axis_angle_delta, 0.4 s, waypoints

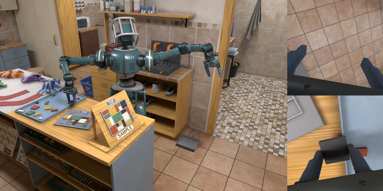R 346 -423 922, -1 0 -100, -40 -92 1, 51. L 417 693 1183, 13 34 -93, 85 45 28, 110. Base. Camera 1945 214 1756, -90 -2 -44, -3 100 0

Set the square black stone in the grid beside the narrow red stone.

right position: 10.9 12.9 0.0; rotation: 0.02 -0.02 1.00 6.1; gripper: 4.6
left position: 0.0 0.0 0.0
base: 0.0 0.0 0.0
